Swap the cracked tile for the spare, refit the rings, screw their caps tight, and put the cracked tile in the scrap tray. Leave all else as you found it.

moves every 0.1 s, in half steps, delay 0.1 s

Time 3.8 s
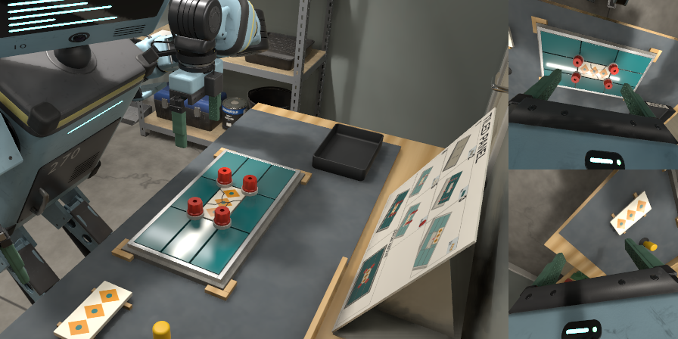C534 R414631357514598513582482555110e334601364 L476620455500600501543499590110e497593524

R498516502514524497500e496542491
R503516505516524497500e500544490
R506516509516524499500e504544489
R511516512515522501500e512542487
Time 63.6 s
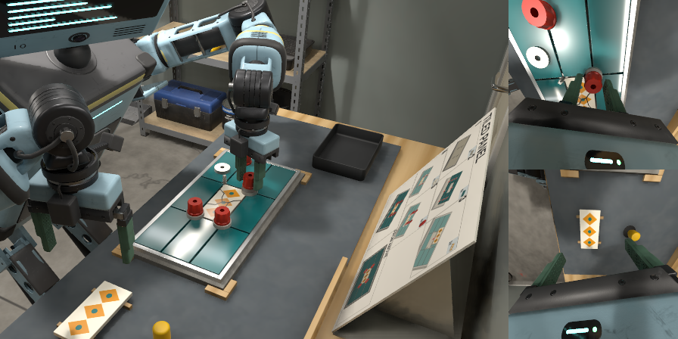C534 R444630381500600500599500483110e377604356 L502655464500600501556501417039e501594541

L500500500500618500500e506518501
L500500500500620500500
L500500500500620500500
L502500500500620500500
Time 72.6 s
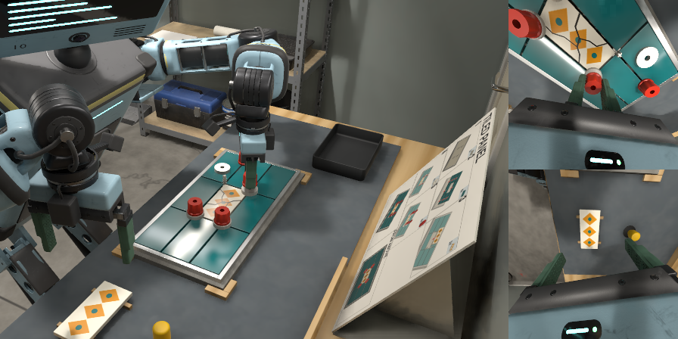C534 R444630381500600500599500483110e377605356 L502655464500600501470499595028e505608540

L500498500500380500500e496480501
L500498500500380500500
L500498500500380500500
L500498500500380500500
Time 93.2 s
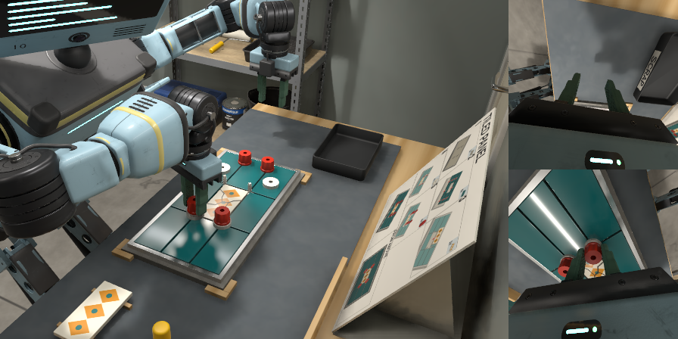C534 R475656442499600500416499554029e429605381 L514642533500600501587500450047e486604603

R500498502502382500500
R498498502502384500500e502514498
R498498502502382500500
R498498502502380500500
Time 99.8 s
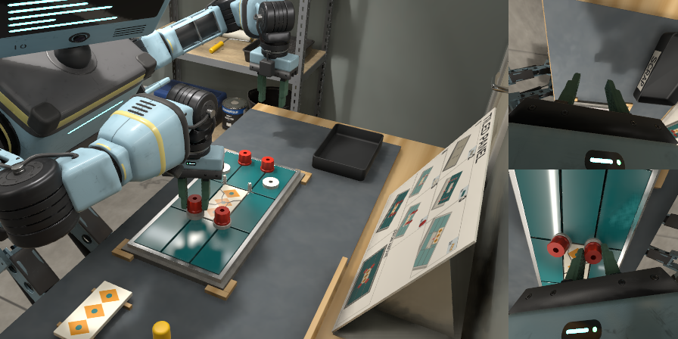C534 R475655442500600500401500483029e429607381 L514642534500600501587500450047e486605603

R498500502500380500500e502514498
R498500502500380502500
R498500502500380500500
R498500502500380500500e502512500
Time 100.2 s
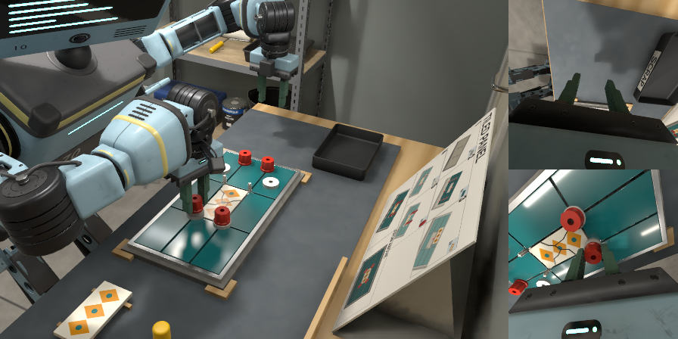C534 R475655442500600500451500413029e430611381 L514642534500600501587500450047e486605603

R498500502500380500500
R498500500500380500500
R498500500500382500500e502514500
R498500500500388500515
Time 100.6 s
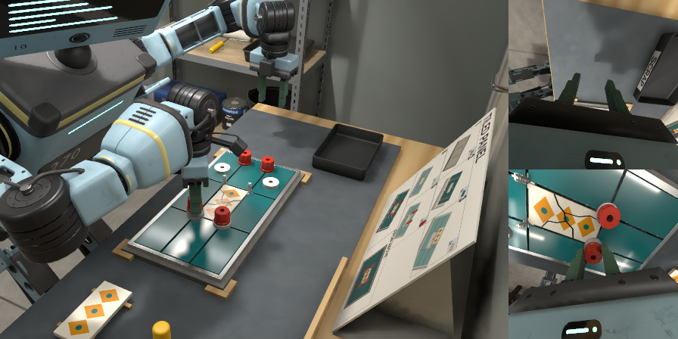C534 R475655443500600500546500411029e431614381 L514642534500600501587500450047e486604603

R498500500500430500509
R498500500500474500500
hold
R500500500500508500500
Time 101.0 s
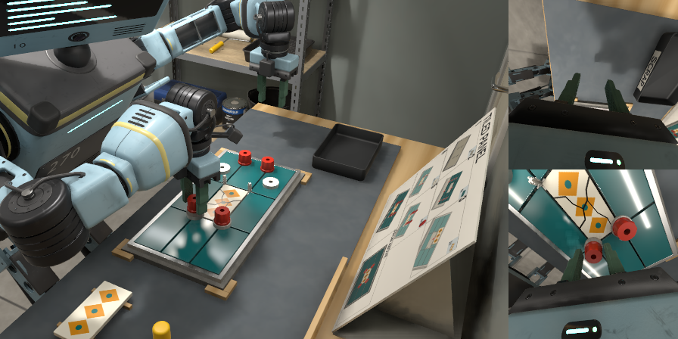C534 R475655443500600500564500423038e431615381 L514642534500600501587500450047e486604603

R500500500500550500500e498490498
R500500500500594500500
R500500500500614502500e495486497
R500498500500620500500
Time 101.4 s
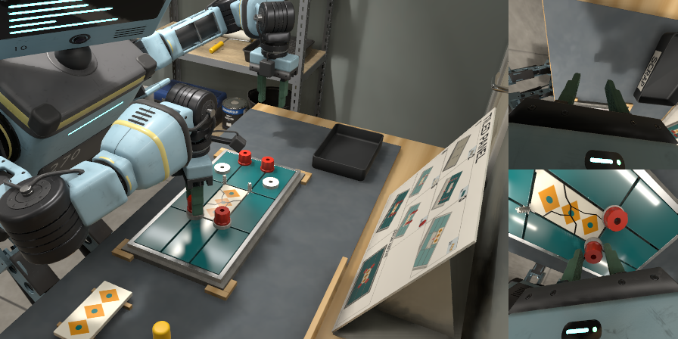C534 R475655443499600500512500401038e431613381 L514642534500600501587500450047e486605603

R500500500500620500500
R500500500500620500500e496486499
R500500500500620500500
R500500500500618502500e496482501
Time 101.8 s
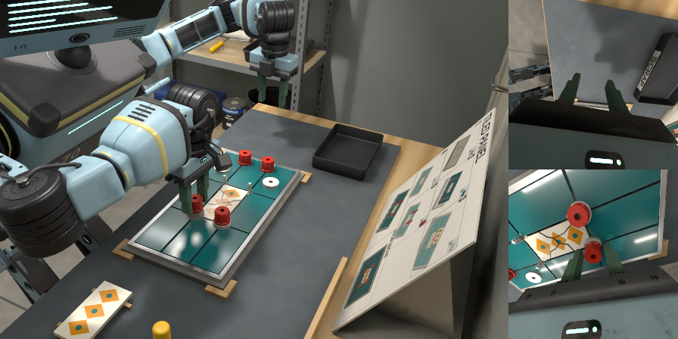C534 R475655443500600500430500429038e430610381 L514642534500600501587500450047e486605603

R500500500500618502500
R500500500500620500500e496478503
R500500500500620500500
R500500498500620500500
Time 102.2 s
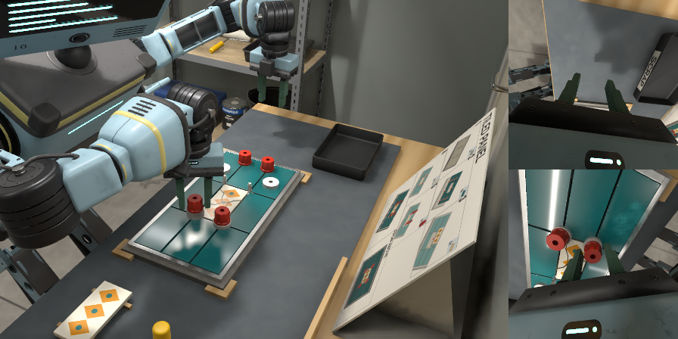C534 R475655443500600500400500510038e429606381 L514642534500600501587500450047e486604603

R500500500500620500500e496482503
R500500500500618500500
R500500500500618502500
R500500500500620502500e494480501
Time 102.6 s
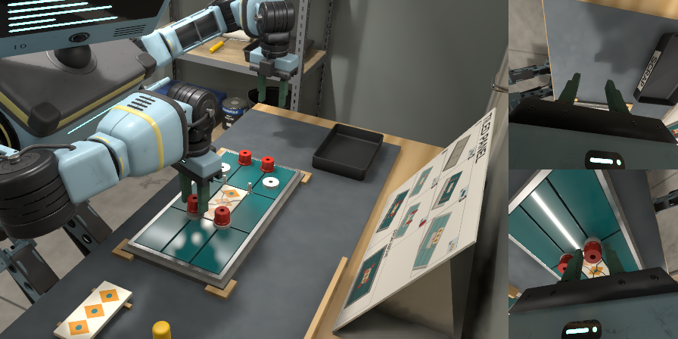C534 R475655443499600500445500583038e428603381 L514642534500600501587500450047e486605603

R500500500500620500500
R500500500500620500500e493474504
R500500500500620500500
R500498500500620500500
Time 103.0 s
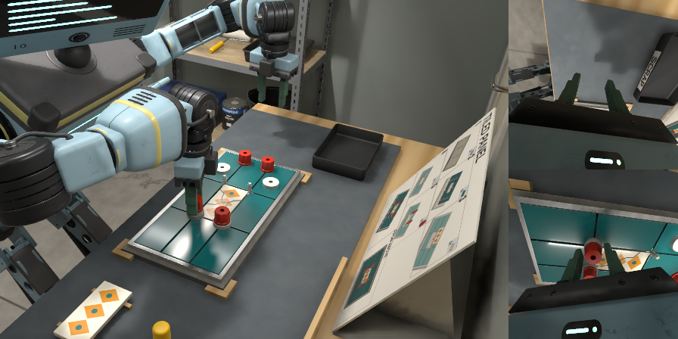C534 R475655442500600500531500595038e427597382 L514642534500600501587500450047e486605603

R500500502500618500500e495476507
R500500500500618500500
R500500500500618500500e491470508
R500500500500620500500
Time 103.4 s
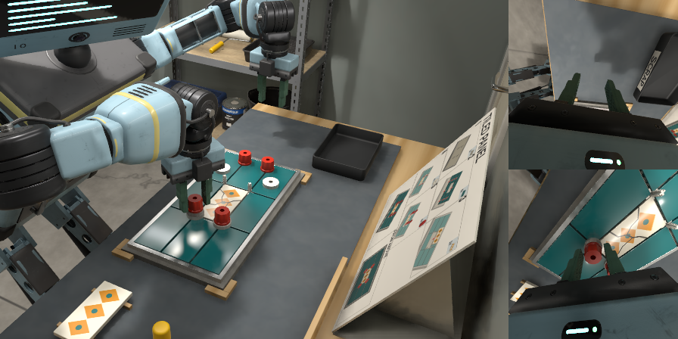C534 R475655442499600500593501536038e426592384 L514642534500600501587500450047e486604603

R500498502500620500500
R500500500502610500461e492474510
R500500500500570500500
R500500500500526500500
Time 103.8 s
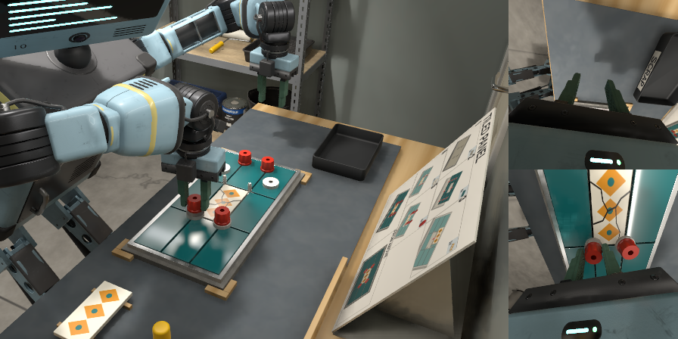C534 R475655443500600500593500464030e425587386 L514642534500600501587500450047e486605603

hold
hold
hold
R498500500500450500500
R498500500500400500500
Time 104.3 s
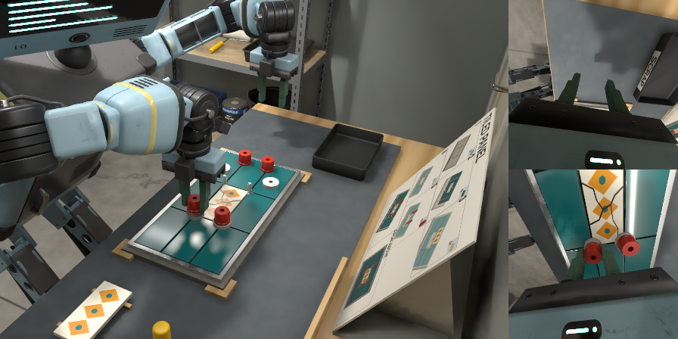C534 R475655443500600500594500466029e425588385 L514642534500600501587500450047e486605603

R498498500500382500500e506526489
R500498500500380500500
R500498500500380500500e507524493
R500498500500380500500
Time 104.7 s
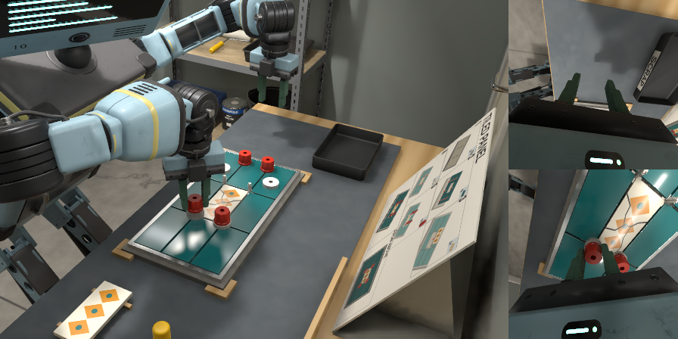C534 R475655443499600500587501550029e426594383 L514642534500600501587500450047e486604603

R500498500500380500500e505522493
R500498500502382500500
R500500500500382500500
R500498500500380500500e505520497
